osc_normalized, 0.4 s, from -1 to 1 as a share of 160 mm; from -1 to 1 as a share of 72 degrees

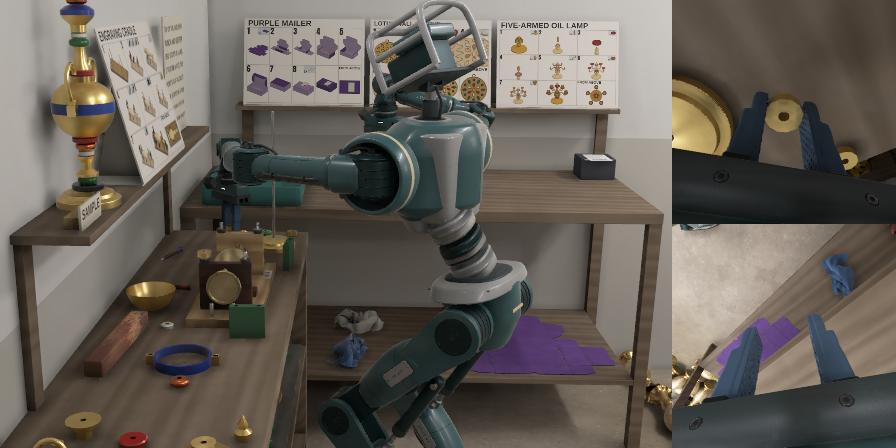R 320 -321 955, -1 -1 -100, 100 0 -1, 40. L 582 47 801, 0 1 -100, 97 -25 0, 28. Base. Camera -876 1881 1420, 51 -82 -25, -85 -53 1

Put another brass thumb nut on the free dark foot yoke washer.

[0.000, 0.000, 0.000, 0.000, 0.000, 0.000, 0.27, -0.296, 0.241, 0.315, 0.001, 0.002, 0.165, 0.99, 0.000, 0.000, 0.000]
